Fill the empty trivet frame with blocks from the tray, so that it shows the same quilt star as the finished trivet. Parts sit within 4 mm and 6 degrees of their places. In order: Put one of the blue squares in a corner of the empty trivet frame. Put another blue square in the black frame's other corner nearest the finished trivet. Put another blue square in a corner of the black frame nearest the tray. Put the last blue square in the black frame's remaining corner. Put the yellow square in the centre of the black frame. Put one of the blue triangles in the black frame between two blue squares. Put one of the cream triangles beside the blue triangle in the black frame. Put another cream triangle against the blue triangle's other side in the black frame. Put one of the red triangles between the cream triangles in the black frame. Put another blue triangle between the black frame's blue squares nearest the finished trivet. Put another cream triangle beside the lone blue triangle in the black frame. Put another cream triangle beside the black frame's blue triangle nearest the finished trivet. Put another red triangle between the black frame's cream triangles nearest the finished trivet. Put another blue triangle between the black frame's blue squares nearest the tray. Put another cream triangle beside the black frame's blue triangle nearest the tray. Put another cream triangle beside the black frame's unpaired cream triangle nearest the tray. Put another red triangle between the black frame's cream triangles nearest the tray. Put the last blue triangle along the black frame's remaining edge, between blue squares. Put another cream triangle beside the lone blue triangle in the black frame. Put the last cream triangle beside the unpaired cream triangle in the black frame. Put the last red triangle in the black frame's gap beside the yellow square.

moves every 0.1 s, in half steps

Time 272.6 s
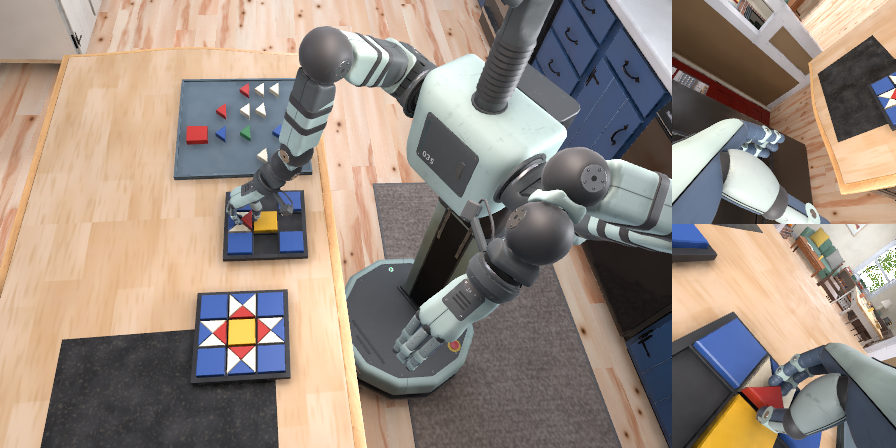C555 R463744421500600500400500491021t512521605i521554606m505555606r491536547e510628430 L540652314502600500583498556081t513510603i518411604m503411605r489410602e630614338

Rt500497500i500503500m500503500
Rt500496500i500506500m500506500r500499502
Rm500505500r500498505
Rt500499500i499503500r501498506
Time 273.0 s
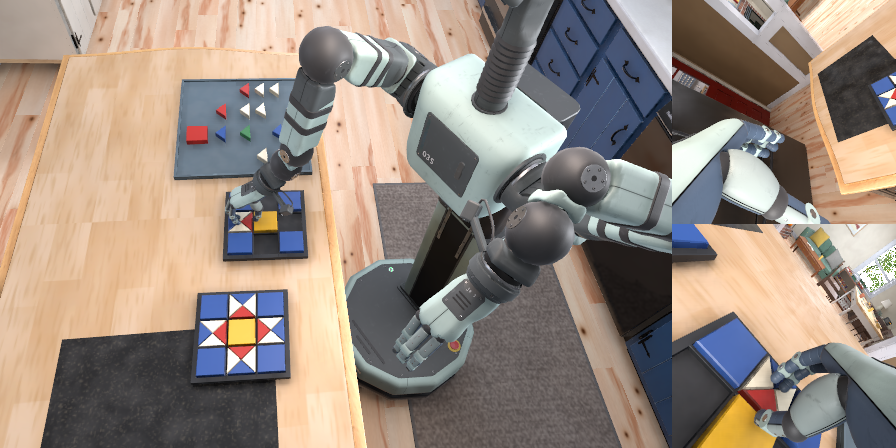C555 R463744421500600500400500491030t513517605i521560606m505560606r491534550e510628430 L540652314502600500583498556081t513510603i518411604m503411605r489410602e630614338

Rt500501500
Rr500500504
hold
R502500504
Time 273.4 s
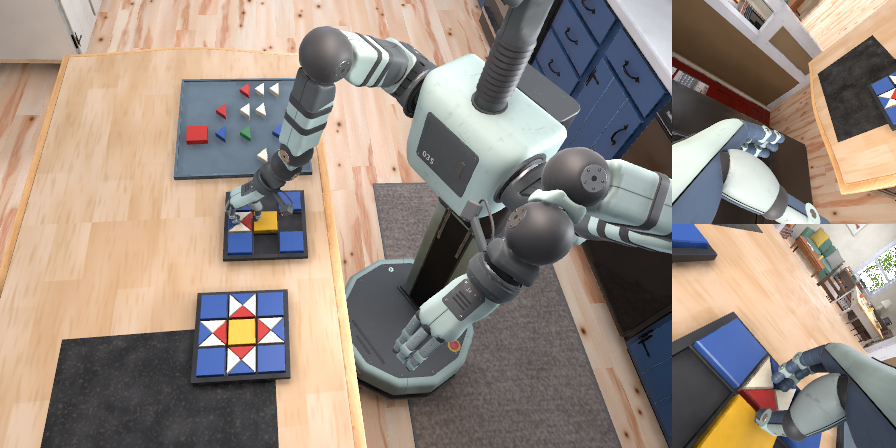C555 R463744421500600500400500491029t513518605i520560606m505561606r491534555e510628430 L540652314502600500583498556081t513510603i518411604m503411605r489410602e630614338

R502496504
R502492504m500499500
R502490506
R499494516
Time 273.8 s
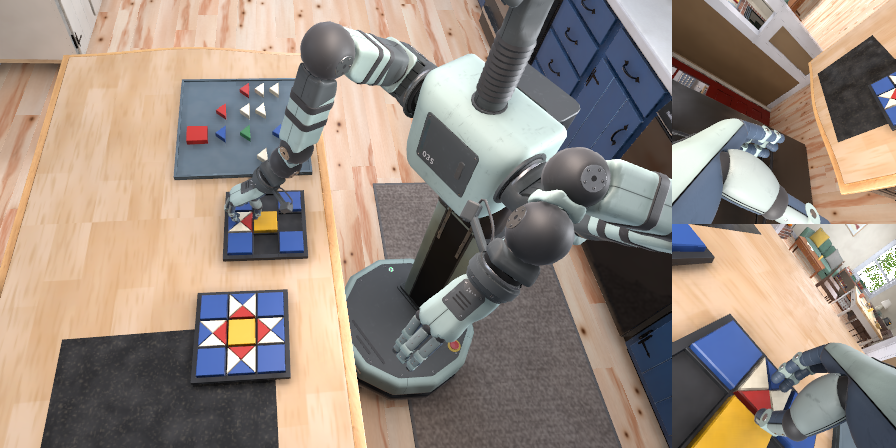C555 R463742422500600500400500491029t513518605i520560606m505560606r491534555e511626431 L540652314502600500583498556081t513510603i518411604m503411605r489410602e630614338

R493496530
R486500557
R479502581
R470502603
